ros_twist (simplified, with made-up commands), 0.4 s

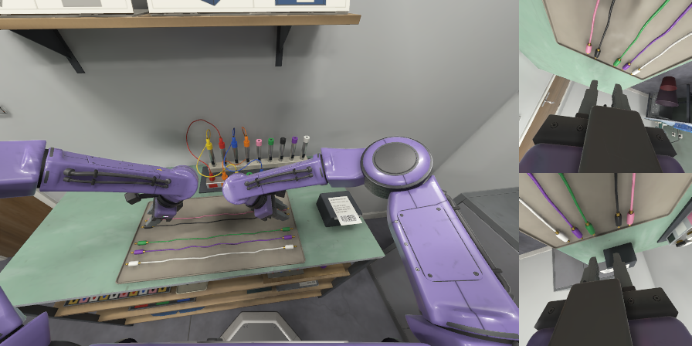R 446 -82 103, 9 -67 -74, 100 4 8, 28. L 412 338 129, -6 67 -74, -95 -26 -15, 28. Base. Head 0 46. Camera 131 0 621, 70 0 -72, 0 -100 0

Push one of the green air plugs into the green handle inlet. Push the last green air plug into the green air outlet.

right_twist: {linear: {x: -0.040, y: -0.007, z: -0.064}, angular: {x: -0.21, y: 0.08, z: 0.11}}
right_gripper: {position: 0.028}
left_twist: {linear: {x: -0.064, y: 0.105, z: -0.102}, angular: {x: 0.23, y: 0.31, z: -0.30}}
left_gripper: {position: 0.028}
cmd_vel: {linear: {x: 0.000, y: 0.000}, angular: {z: 0.000}}
head: {pan: 0.00, tilt: 0.00}
